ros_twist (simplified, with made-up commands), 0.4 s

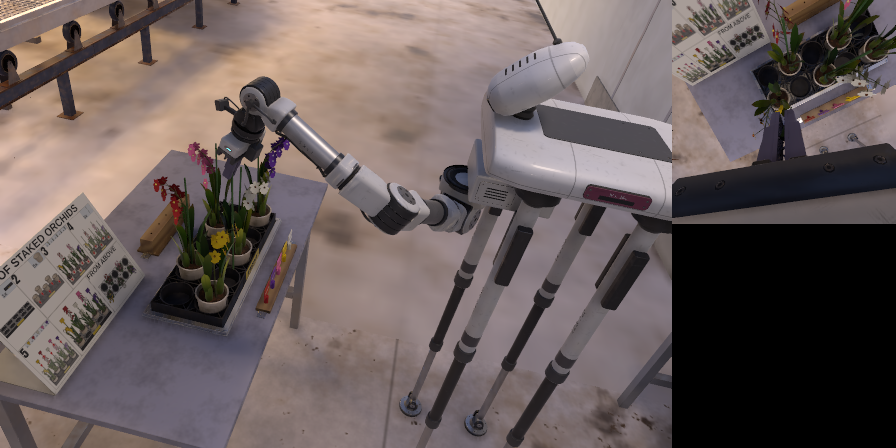R 804 227 452, 32 -9 -94, -25 -97 1, 4. Base. Camera 448 1187 1107, 8 -79 -61, -97 -19 13

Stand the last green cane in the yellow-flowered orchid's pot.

twist: {linear: {x: 0.095, y: 0.069, z: -0.011}, angular: {x: -0.01, y: 0.00, z: -0.03}}
gripper: {position: 0.000}
cmd_vel: {linear: {x: 0.000, y: 0.000}, angular: {z: 0.000}}
